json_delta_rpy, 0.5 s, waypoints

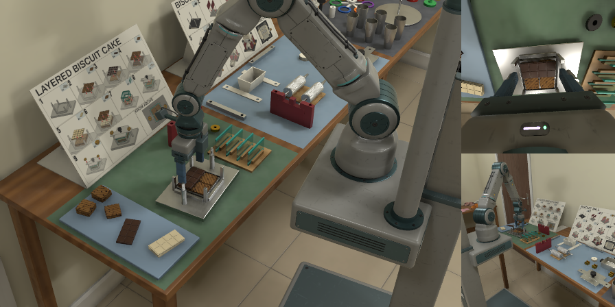R 478 138 869, 0 1 -100, -2 -100 -1, 87. Base. Camera -145 1244 1982, 32 -70 -64, -91 -42 1

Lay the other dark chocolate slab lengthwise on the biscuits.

{"arm": {"position": {"x": 30.1, "y": 100.6, "z": 49.8}, "rotation": {"roll": 0.1, "pitch": -0.1, "yaw": 5.9}, "grip": 0.84}, "base": {"forward": 0.1, "left": 0.0, "turn_left": 0.0}}
